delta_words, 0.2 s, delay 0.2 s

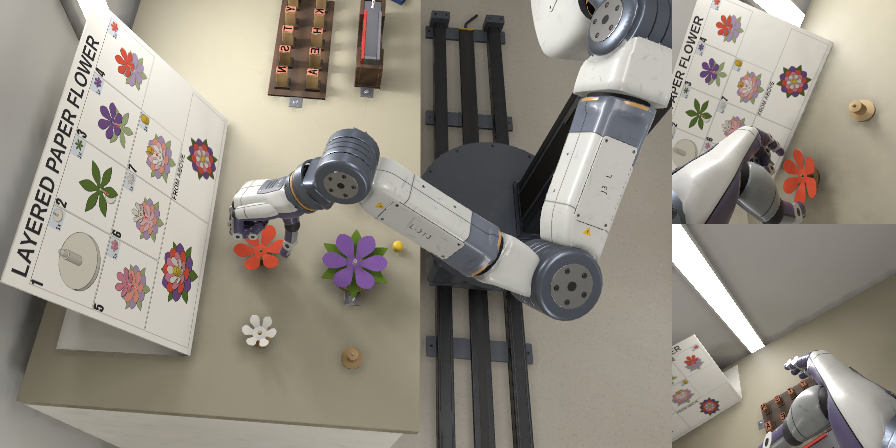R 44 596 832, -41 61 -68, -73 22 64, 96, tips 15 -12 123, 21 106 124, 4 106 125, -13 107 122, -28 104 102. L -84 797 389, -15 93 -33, 92 1 -39, 46, tips 15 -5 124, 15 -88 125, 6 -44 74, -10 -40 66, -21 -39 60. Camera 856, 3 89 46, 100 -4 0

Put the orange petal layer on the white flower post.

L down 21 tipaway 0 close 3t500498500i500502500m500500501r500500500l500500500
